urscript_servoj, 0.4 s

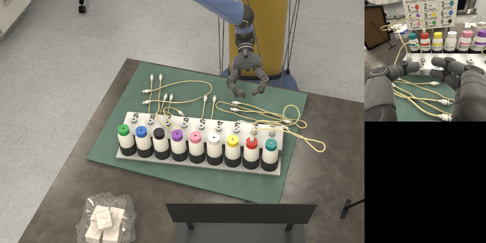R joints 104 19 -133 120 -44 -78 -88, 832 -38 148, 94 8 -32, 4 -99 -14, 22, tips 0 -23 159, 15 22 160, -15 21 160. Torso joints 785. Base. Camera 2120 -38 1548, -63 -13 -77, -10 99 -8
servoj([1.8105, 0.3335, -2.3227, 2.0932, -0.7692, -1.3587, -1.5347])
rq_move(218)
set_thumb([0.000, -0.023, 0.159])
set_index([0.015, 0.022, 0.160])
set_middle([-0.015, 0.021, 0.160])
set_torso([0.785])
set_base([0.000, 0.000, 0.0000])

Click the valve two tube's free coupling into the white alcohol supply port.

servoj([1.8395, 0.4342, -2.1695, 2.0421, -0.8949, -0.8377, -1.6285])
set_thumb([0.000, -0.024, 0.158])
set_base([0.000, 0.000, 0.0004])
